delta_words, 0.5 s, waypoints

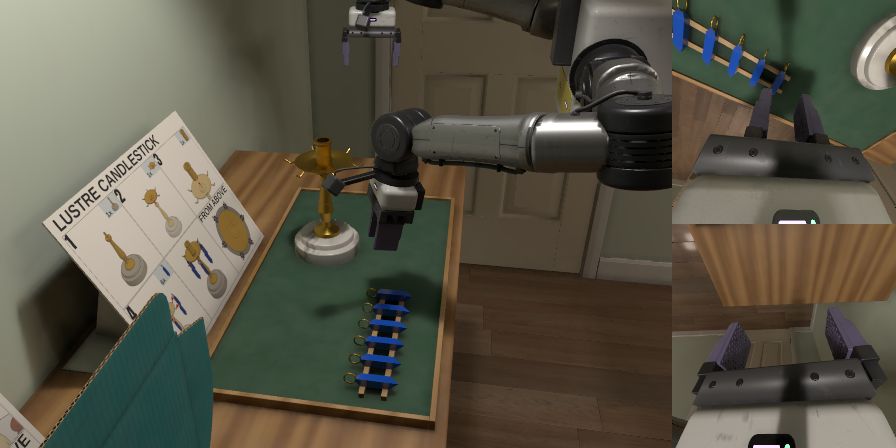R 64 389 1367, -3 100 -3, -100 -3 5, 94. L 61 536 876, -16 99 -3, -15 0 99, 30. Base. Camera 676, -1 50 86, 100 3 0

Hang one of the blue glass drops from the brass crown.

R right 0 L right 6 down 67 near 3 cw 20 tipright 10 B500500500
